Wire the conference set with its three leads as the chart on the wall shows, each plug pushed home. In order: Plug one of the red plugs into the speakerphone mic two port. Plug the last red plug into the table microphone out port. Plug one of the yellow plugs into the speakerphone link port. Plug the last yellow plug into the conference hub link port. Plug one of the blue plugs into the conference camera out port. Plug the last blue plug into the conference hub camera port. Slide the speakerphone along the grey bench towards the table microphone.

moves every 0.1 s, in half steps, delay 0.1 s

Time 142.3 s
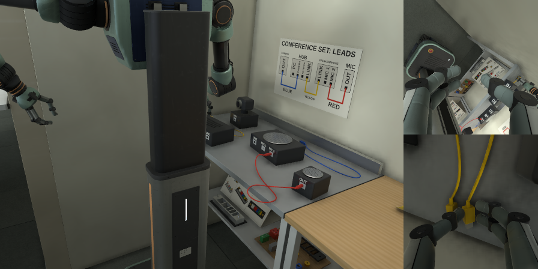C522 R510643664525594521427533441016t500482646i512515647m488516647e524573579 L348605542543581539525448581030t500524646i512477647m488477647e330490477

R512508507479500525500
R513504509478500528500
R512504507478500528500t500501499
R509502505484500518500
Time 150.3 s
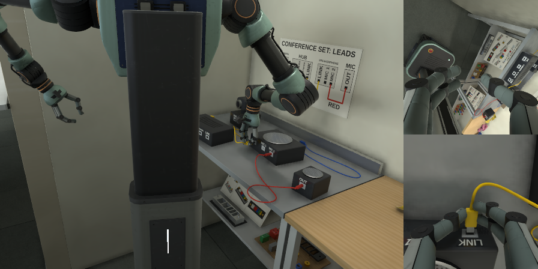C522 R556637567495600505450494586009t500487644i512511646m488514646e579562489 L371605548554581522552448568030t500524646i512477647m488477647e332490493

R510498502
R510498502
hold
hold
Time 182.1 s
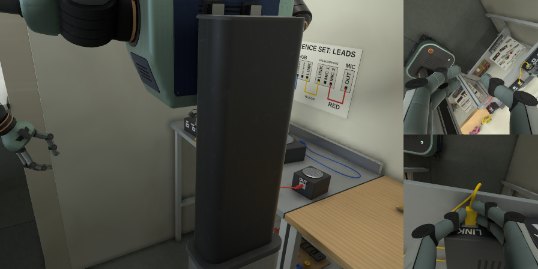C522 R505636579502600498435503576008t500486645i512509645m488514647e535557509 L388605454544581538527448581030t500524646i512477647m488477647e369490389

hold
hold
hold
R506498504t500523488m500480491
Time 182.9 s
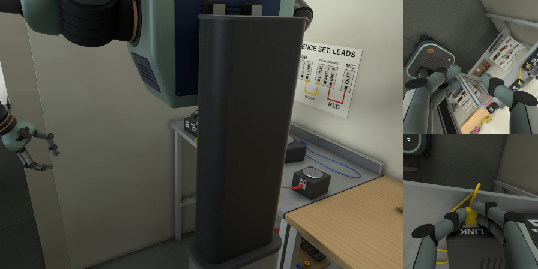C522 R506636578497600506435494575009t500486645i512509645m488515647e539563503 L388605454544581538527448581030t500524646i512477647m488477647e369490389

Rt500489501i500515502m500508500
Rt500493501i500511501
Rt500498500i500503500m500502500
R501496497t500504500i500495500m500496500
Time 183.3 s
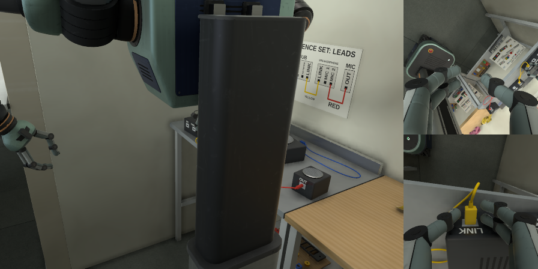C522 R506636579497600506435493575031t500475645i512524647m488523646e539563503 L388605454544581538527448581030t500524646i512477647m488477647e369490389

R500480496t500505500i500491500
R497460495i500495500m500495500
R495434494497500499500t500505500i500495500m500495500
R501416493494498496500t500501500i500499500m500499500
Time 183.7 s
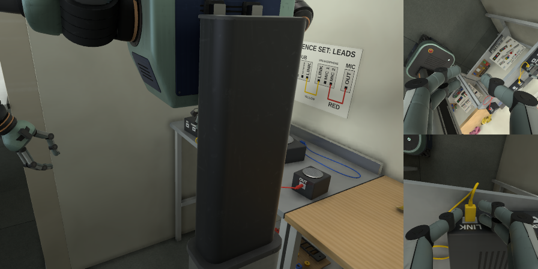C522 R506632578497600506435493575023t500479645i512518647m488519646e539564502 L388605454544581538527448581030t500524646i512477647m488477647e369490389

R532428487491486495500t500506498i500494499m500496499
R564450481492470497500t500502500i500498500m500498500
R587478473496456500500t500507498i500495498m500495498
R598494465498448501500t500500501i500500501m500499500
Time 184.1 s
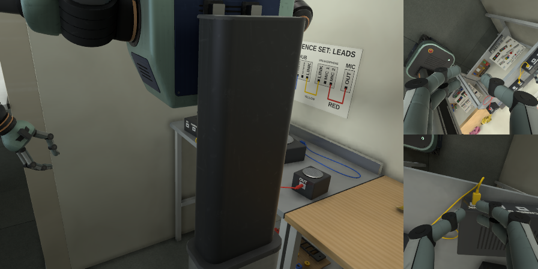C522 R511618576499600502427498568014t500484644i512515646m488516646e544565502 L388605454544581538527448581030t500524646i512477647m488477647e369490389

R597498457499442498500t500505499i500495499m500496499
R582494455499442498500t500498501i500502501m500502501
R561492460499452498500t500498501m500501501
R537492471499468498500
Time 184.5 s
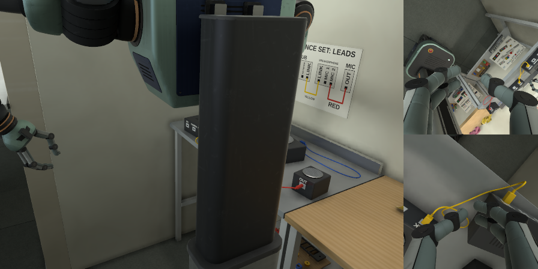C522 R530616567499600501406499533008t500487644i512512646m488513645e564569495 L388605454544581538527448581030t500524646i512477647m488477647e369490389

R517496485499484498500
hold
hold
R502498499
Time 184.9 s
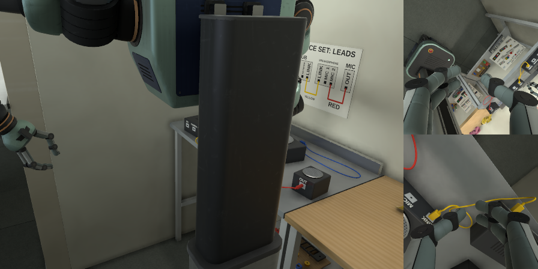C522 R535616564500600501402500518013t500485645i512515647m488515646e570569493 L388605454544581538527448581030t500524646i512477647m488477647e369490389

hold
B502501495
B506503486
B511506475
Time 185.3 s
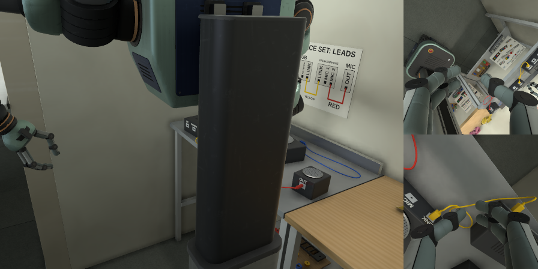C522 R536616564500600500402500519014t500484645i512515647m488515646e570569492 L388605454544581538527448581030t500524646i512477647m488477647e368490390

B515508466
B519509457
B522511448
B525513441
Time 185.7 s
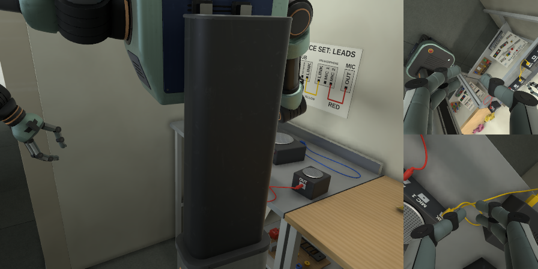C522 R545616564500600500404500528014t500484645i512515647m488515646e572569490 L387605470548581533535448578030t500524646i512477647m488477647e362489408

B528514434
B531514429
B533515426
B534516423
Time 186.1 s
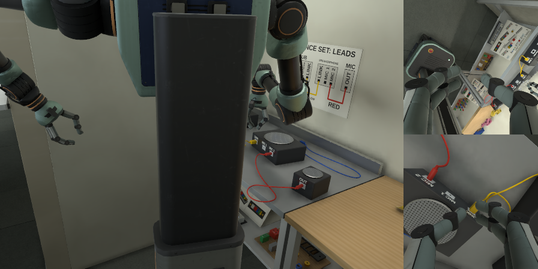C522 R564615562500600500412500547014t500484645i512515647m488515646e575569485 L390605500553581523550448569030t500524646i512477647m488477647e353490445

B535516419
B534515420
B534516421
B533516422
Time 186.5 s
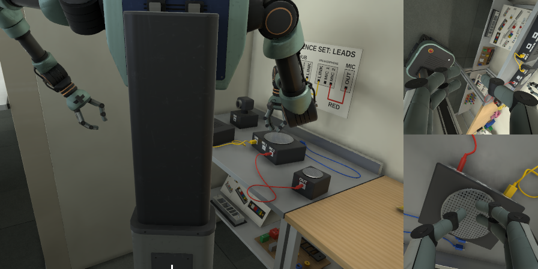C522 R585616556500600500425500566014t500484645i512515647m488515646e578569477 L402605537557581510564448556030t500524646i512477647m488477647e353490491

B532515426
B529513433
B527513438
B523512445
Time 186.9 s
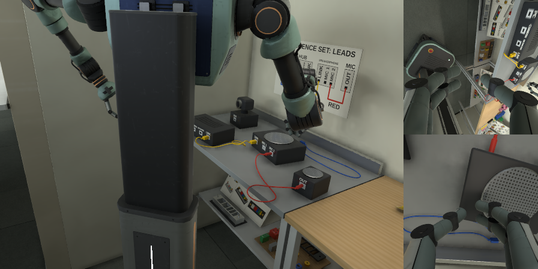C522 R603616545500600500442500581014t500484645i512515647m488515646e579569470 L421605567558581497575448540030t500524646i512477647m488477647e362490534

B520510453
B516508462
B512506471
B507504481
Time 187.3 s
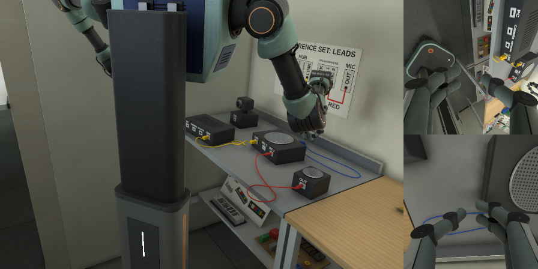C522 R614616536500600500454500589014t500484645i512515647m488515646e579569465 L436605584557581488580448529030t500524646i512477647m488477647e374490559

B504502491
hold
hold
hold
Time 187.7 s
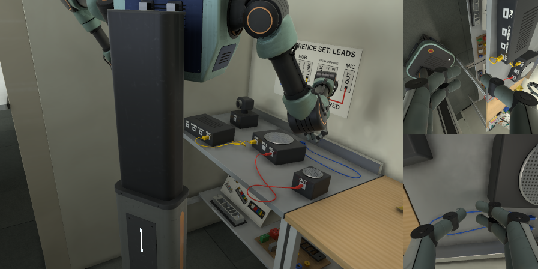C522 R616616533500600500457500590014t500484645i512515647m488515646e579569463 L441605588556581486581448526030t500524646i512477647m488477647e377490565

hold
hold
R529514495498484492500
R558530492494468483500
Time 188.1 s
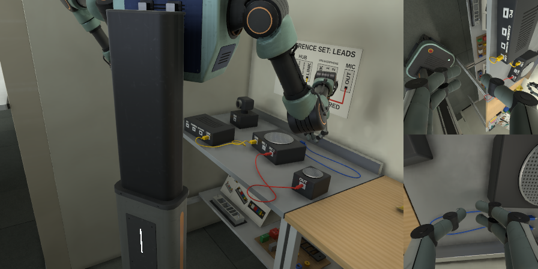C522 R616616533500600500457500590014t500484645i512515647m488515646e579569464 L441605588557581487581448526030t500524646i512477647m488477647e377490565

R584542485488452475500
R598548478482440471500
R596544475477436471500
R592540470472434473500
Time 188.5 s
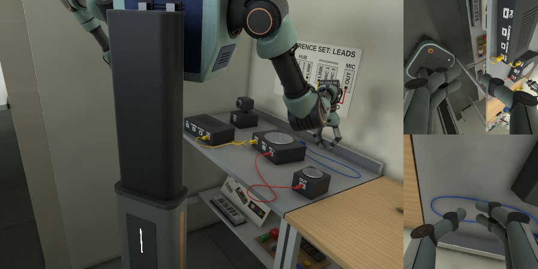C522 R633624531517598495431516571014t500484645i512515647m488515646e580568466 L440605588557581487581448526030t500524646i512477647m488477647e377490565

R584534467468434475500
R577530466466436479500
R555520472473450484500
R534510482481468489500
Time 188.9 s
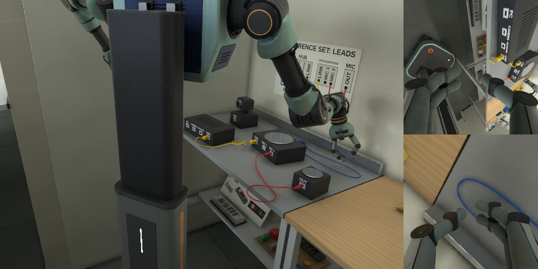C522 R652632524538592486412540526014t500484645i512515647m488515646e581567470 L441605588557581487581448526030t500524646i512477647m488477647e377490565

R515504489490484494500
hold
hold
R499500498500500500500
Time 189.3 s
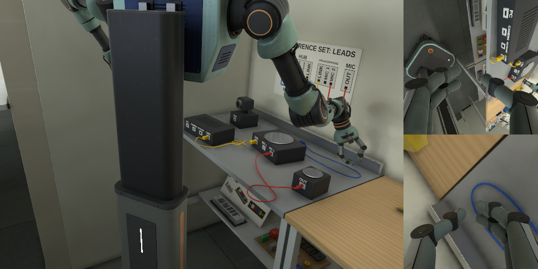C522 R656634522544588485412546509014t500484645i512515647m488515646e581567470 L441605588557581487581448526030t500524646i512477647m488477647e377490565

hold
hold
R499510498
R499524498
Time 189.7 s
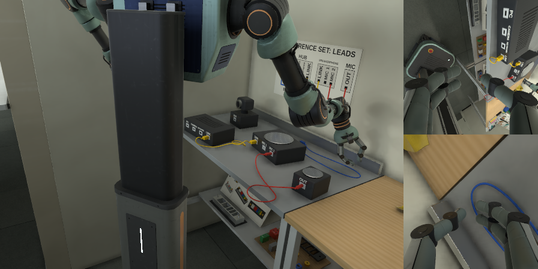C522 R656634522544588485412546508014t500484645i512515647m488515646e581567470 L441605588557581487581448526030t500524646i512477647m488477647e377490565

R499534498
R499536498
R501528497
R501518497
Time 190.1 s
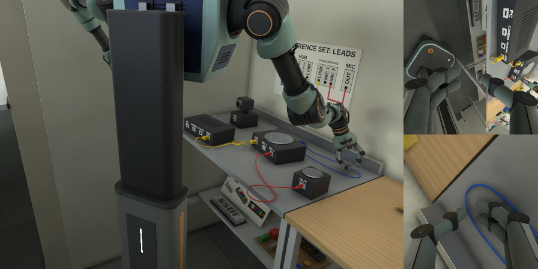C522 R656641522544588484412546508014t500484645i512515647m488515646e581566473 L441605588557581487581448526030t500524646i512477647m488477647e377490565

R499510498
R499506498
R499502498
hold
